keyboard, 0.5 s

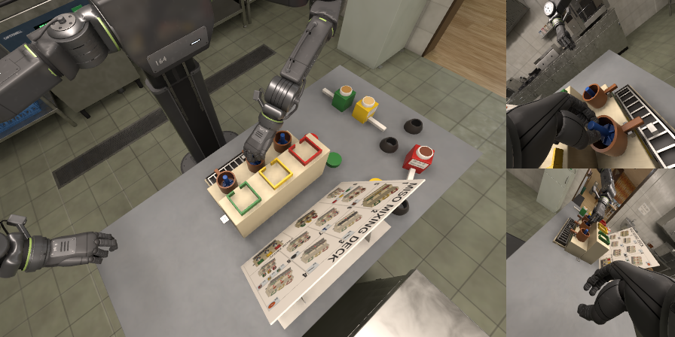R -411 550 101, 0 100 0, 95 0 31, 22, tips 13 22 104, 20 57 105, 6 56 105, -9 34 55, -18 33 50. L -53 602 369, -4 100 1, 67 2 75, 5, tips 12 -31 104, 20 -51 105, 6 -46 105, -8 -36 47, -18 -35 42. Base. Camera 750, -9 88 47, 99 10 0

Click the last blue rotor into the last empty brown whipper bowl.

L> f1 w1 x5
